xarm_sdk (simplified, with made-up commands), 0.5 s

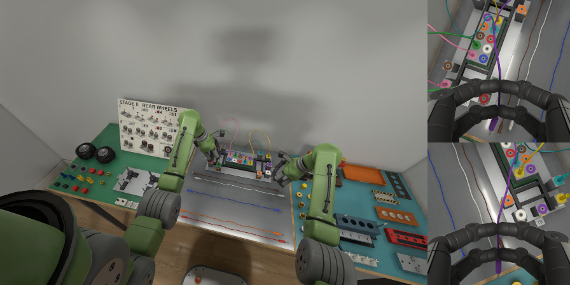R 547 -177 979, 18 37 -91, 93 -37 3, 0, tips 18 -7 131, 18 5 131, -18 6 131, -18 -8 131. L 587 104 1004, 15 -38 -91, -96 -29 -4, 0, tips 18 6 132, 18 -5 132, -18 -7 131, -18 6 132. Base. Camera 111 16 1636, 65 14 -75, 21 -98 0
right.set_servo_cartesian([547.2, -177.3, 978.8, 178.0, -24.2, 69.0])
right.set_gripper_position(0)
right.move_thumb(18.2, -6.8, 131.0)
right.move_index(18.4, 5.3, 130.9)
right.move_middle(-18.4, 6.0, 130.8)
right.move_ring(-18.4, -7.8, 131.2)
left.set_servo_cartesian([587.5, 103.9, 1004.3, -177.6, -23.9, -74.0])
left.set_gripper_position(0)
left.move_thumb(18.1, 6.2, 131.9)
left.move_index(18.4, -5.4, 131.8)
left.move_middle(-18.4, -6.7, 131.5)
left.move_ring(-18.4, 6.1, 132.0)
base.move(0.0, 0.0, 0.0)

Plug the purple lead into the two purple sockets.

right.set_servo_cartesian([595.1, -169.6, 1005.0, 175.3, -39.2, 58.4])
right.move_thumb(18.2, -2.8, 128.0)
right.move_index(18.4, -0.6, 126.9)
right.move_middle(-18.4, -0.5, 127.1)
right.move_ring(-18.4, -0.6, 127.1)
left.set_servo_cartesian([642.6, 57.2, 1026.1, -174.3, -40.5, -61.9])
left.move_thumb(18.1, -6.0, 122.8)
left.move_index(18.4, 11.6, 119.8)
left.move_middle(-18.4, 10.6, 119.3)
left.move_ring(-18.4, -12.0, 118.9)
base.move(-0.1, -0.1, 0.0)
